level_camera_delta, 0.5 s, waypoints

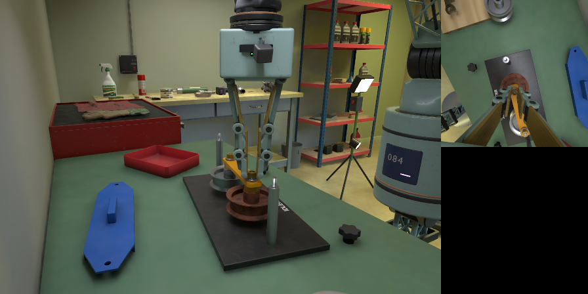R 61 188 533, 0 100 0, -100 0 10, 16. Camera 314, 0 28 96, 100 0 0

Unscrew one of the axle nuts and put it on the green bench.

R500500500500480500484
